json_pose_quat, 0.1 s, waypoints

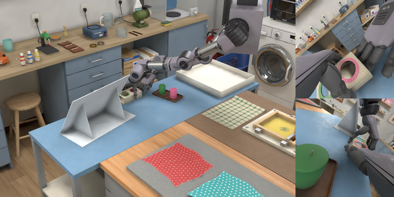R 565 -52 -13, -6 11 -99, 61 79 5, 31, tips 55 104 74, 31 146 94, 5 153 102, -20 145 95, -44 122 86. L 664 48 25, -4 3 -100, -78 62 5, 84, tips 14 4 124, 25 -96 125, 5 -95 125, -15 -91 121, -37 -91 108. Base. Camera 62 2159 1212, 20 -85 -49, -97 -22 0
{"right": {"position": [0.565, -0.052, -0.013], "rotation": [0.047, -0.320, -0.945, -0.043], "gripper": 0.031, "thumb": [0.055, 0.104, 0.074], "index": [0.031, 0.146, 0.094], "middle": [0.005, 0.153, 0.102], "ring": [-0.020, 0.145, 0.095], "little": [-0.044, 0.122, 0.086]}, "left": {"position": [0.664, 0.048, 0.025], "rotation": [0.011, 0.434, -0.900, -0.023], "gripper": 0.084, "thumb": [0.014, 0.004, 0.124], "index": [0.025, -0.096, 0.125], "middle": [0.005, -0.095, 0.125], "ring": [-0.015, -0.091, 0.121], "little": [-0.037, -0.091, 0.108]}, "base": [0.000, 0.000, 0.000]}

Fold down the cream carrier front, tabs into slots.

{"right": {"position": [0.557, -0.051, -0.022], "rotation": [0.059, -0.315, -0.947, -0.025], "gripper": 0.015, "thumb": [0.056, 0.104, 0.075], "index": [0.030, 0.146, 0.094], "middle": [0.005, 0.140, 0.115], "ring": [-0.020, 0.144, 0.097], "little": [-0.044, 0.122, 0.085]}, "left": {"position": [0.660, 0.043, 0.024], "rotation": [0.012, 0.481, -0.876, -0.022], "gripper": 0.070, "thumb": [0.014, 0.001, 0.124], "index": [0.025, -0.094, 0.125], "middle": [0.005, -0.094, 0.125], "ring": [-0.015, -0.090, 0.121], "little": [-0.038, -0.092, 0.108]}}
